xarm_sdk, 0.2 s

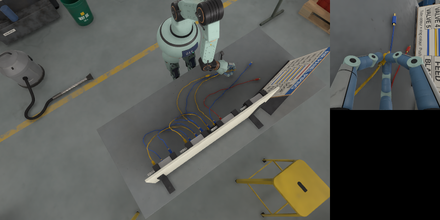R 412 118 897, 32 75 -58, 91 -8 40, 8, tips 0 -13 145, 8 4 143, -11 10 146. Base. Camera 835 -601 2083, -35 14 -93, 55 83 -8
arm.set_servo_cartesian([412.1, 117.8, 897.1, 145.3, -45.2, 111.4])
arm.set_gripper_position(49)
arm.move_thumb(0.0, -12.7, 144.9)
arm.move_index(8.1, 4.2, 143.3)
arm.move_middle(-10.5, 9.9, 145.5)
base.move(0.0, 0.0, 0.0)

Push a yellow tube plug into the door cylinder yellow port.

arm.set_servo_cartesian([410.7, 115.4, 914.5, 145.3, -45.3, 111.5])
arm.set_gripper_position(36)
arm.move_thumb(0.0, -11.5, 144.1)
arm.move_index(8.9, 4.4, 143.7)
arm.move_middle(-9.6, 6.6, 144.6)
